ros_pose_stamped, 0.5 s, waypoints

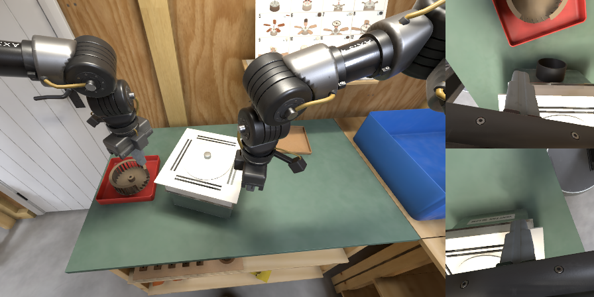R 413 -72 207, 1 0 -100, -98 19 -1, 0. L 502 236 201, 1 0 -100, 89 -46 1, 0. Base. Head 0 47. Camera 129 0 650, 68 0 -73, 0 -100 0
right_pose: {position: {x: 0.4127, y: -0.0718, z: 0.2069}, orientation: {x: -0.635, y: 0.773, z: -0.003, w: 0.004}}
right_gripper: {position: 0.0000}
left_pose: {position: {x: 0.5019, y: 0.2365, z: 0.2010}, orientation: {x: 0.854, y: 0.520, z: 0.002, w: 0.003}}
left_gripper: {position: 0.0000}
base: {forward: 0.0000, left: 0.0000, turn_left: 0.000}
head: {pan: 0.001, tilt: 0.819}

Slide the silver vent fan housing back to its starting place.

right_pose: {position: {x: 0.4005, y: -0.0835, z: 0.1842}, orientation: {x: -0.604, y: 0.797, z: 0.000, w: 0.002}}
right_gripper: {position: 0.0004}
left_pose: {position: {x: 0.4866, y: 0.2324, z: 0.1880}, orientation: {x: 0.796, y: 0.606, z: 0.000, w: 0.001}}
